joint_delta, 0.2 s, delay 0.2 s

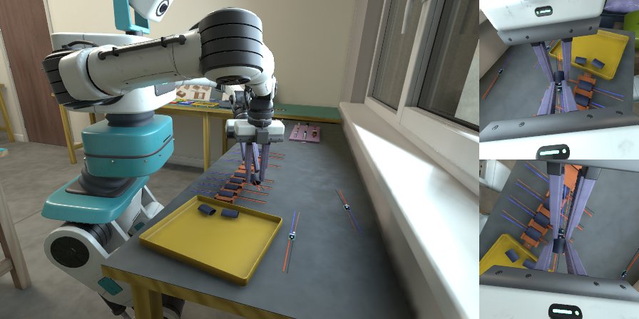R joints 102 24 -107 107 -81 70 -20, 401 -41 71, -2 10 -99, 99 17 0, 30. L joints 82 48 -97 124 -102 37 0, 395 -4 83, 16 -69 -71, -98 -22 0, 16. Torso joints 280. Base. Camera 349 -743 378, 1 94 -34, 100 1 3

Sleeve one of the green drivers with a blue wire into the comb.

R500500500500500500500497 L484559491515527485434500 B500500500
